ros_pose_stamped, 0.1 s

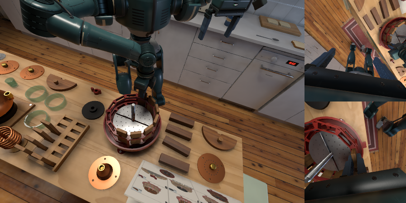R 395 -111 148, 0 -1 -100, -77 64 -1, 11. L 385 158 406, 0 0 -100, 0 -100 0, 110. Base. Camera 784 -262 653, -53 28 -80, 33 94 11
right_pose: {position: {x: 0.3949, y: -0.1114, z: 0.1477}, orientation: {x: 0.423, y: -0.906, z: 0.007, w: 0.002}}
right_gripper: {position: 0.0110}
left_pose: {position: {x: 0.3853, y: 0.1576, z: 0.4055}, orientation: {x: 1.000, y: 0.000, z: 0.000, w: 0.001}}
left_gripper: {position: 0.1100}
base: {forward: 0.0000, left: 0.0000, turn_left: 0.000}

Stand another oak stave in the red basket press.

right_pose: {position: {x: 0.3950, y: -0.1114, z: 0.1457}, orientation: {x: 0.424, y: -0.906, z: 0.007, w: 0.002}}
right_gripper: {position: 0.0240}
left_pose: {position: {x: 0.3857, y: 0.1576, z: 0.4055}, orientation: {x: 1.000, y: 0.001, z: 0.000, w: 0.001}}
